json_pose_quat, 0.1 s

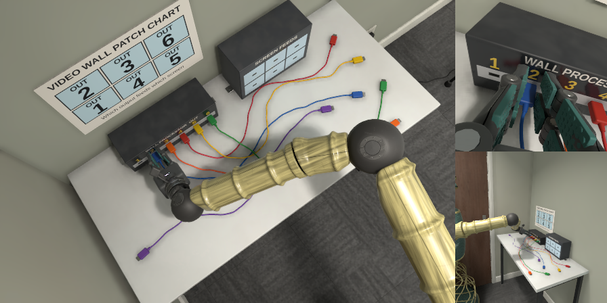R 944 105 68, 88 3 -47, 4 -100 0, 19. Base. Camera 478 51 1185, 31 -11 -94, -54 -83 -8
{"arm": {"position": [0.944, 0.105, 0.068], "rotation": [0.009, -0.858, -0.017, -0.513], "gripper": 0.019}, "base": [0.000, 0.000, 0.000]}

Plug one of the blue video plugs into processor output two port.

{"arm": {"position": [0.945, 0.105, 0.068], "rotation": [0.010, -0.860, -0.016, -0.509], "gripper": 0.031}}
